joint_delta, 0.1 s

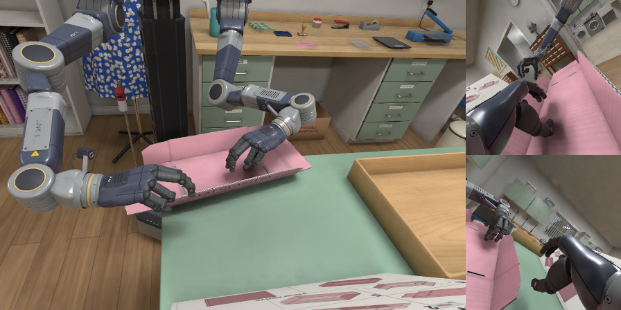R joints 28 79 -108 21 11 78 73, 674 -161 891, 23 71 -67, 20 64 74, 57, tips 15 11 125, 24 82 125, 6 83 125, -10 40 66, -22 39 60. L joints -23 46 49 69 36 -101 -82, 569 35 828, 14 -49 -86, -22 83 -51, 49, tips 16 -19 121, 24 -83 125, 7 -83 125, -10 -40 66, -22 -39 59. Torso joints 470. Base. Camera 1032 -237 1310, -68 36 -64, 41 91 8

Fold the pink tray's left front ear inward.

R549482497582490456466499t501500500i500500500m500500500r500500501l501501500 L500492505488503507486520t499520500i500500500m499501500r500500501l500500500 B500500500
